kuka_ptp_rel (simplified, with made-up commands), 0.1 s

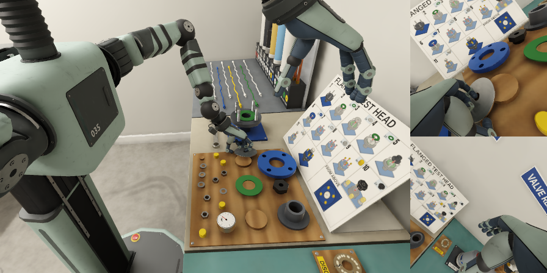R joints 153 14 52 89 59 -25 -17, 539 -96 427, 0 0 -100, 100 0 0, 81, tips 13 -10 103, 18 89 104, 3 90 105, -11 90 102. L joints 104 59 24 117 -5 33 -49, 449 261 2, 6 -28 -96, -99 -13 -3, 28, tips 13 -11 91, 13 -67 91, 6 -37 62, -8 -34 55. Torso joints 738. Base. Camera 425 -406 573, -12 80 -59, 99 11 -6

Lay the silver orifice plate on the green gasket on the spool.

L: GRIP(24.7)
L: SET_thumb({thumb_x 0.1, thumb_y -4.2, thumb_z -1.0})
L: SET_index({index_x -0.2, index_y 2.9, index_z -0.2})
